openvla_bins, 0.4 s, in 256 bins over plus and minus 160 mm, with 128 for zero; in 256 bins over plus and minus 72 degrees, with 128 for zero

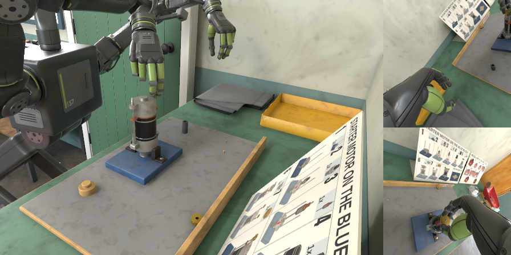R -94 -98 665, -4 89 45, 24 45 -86, 17, tips 15 32 124, 24 63 125, 6 65 125, -10 43 56, -22 42 51. L 90 -260 929, -5 89 46, -56 -41 72, 33, tips 15 -23 125, 24 -70 125, 6 -71 125, -10 -40 66, -22 -39 59. Base. Camera 427, 5 -89 -46

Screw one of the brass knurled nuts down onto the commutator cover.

128 129 128 130 97 113 61 126 115 131 129 135 130 128 134 130 128 127 128 128 128 128 128 128 128 128 128 128 86 128 128 128 128 128 128 128 128 128 128 128 128 128 128 128 128 128 128
